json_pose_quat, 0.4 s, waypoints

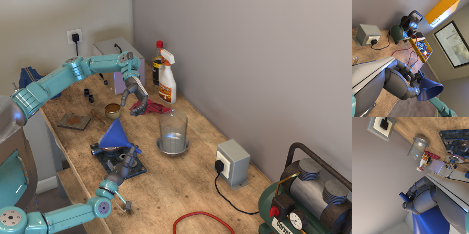R 522 235 298, 22 48 85, -28 86 -42, 12, tips 15 32 124, 21 58 125, 4 60 124. L 435 359 365, 2 -99 -13, -87 -8 48, 29, tips 15 -25 124, 22 -69 125, 4 -69 125. Camera 1099 -719 1269, -33 73 -60, 91 42 2
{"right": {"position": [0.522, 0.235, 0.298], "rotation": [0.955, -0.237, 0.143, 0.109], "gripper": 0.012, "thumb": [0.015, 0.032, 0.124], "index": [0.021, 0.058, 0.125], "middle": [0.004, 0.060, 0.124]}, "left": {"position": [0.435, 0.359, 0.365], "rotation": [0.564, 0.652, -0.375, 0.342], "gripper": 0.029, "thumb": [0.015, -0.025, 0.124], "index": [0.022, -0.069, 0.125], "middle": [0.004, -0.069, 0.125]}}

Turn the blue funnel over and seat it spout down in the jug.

{"right": {"gripper": 0.001, "thumb": [0.016, 0.048, 0.119], "index": [0.020, 0.048, 0.121], "middle": [0.004, 0.055, 0.123]}, "left": {"position": [0.433, 0.342, 0.362], "rotation": [0.549, 0.651, -0.389, 0.351], "gripper": 0.022, "thumb": [0.015, -0.029, 0.124], "index": [0.022, -0.065, 0.125], "middle": [0.004, -0.064, 0.125]}}
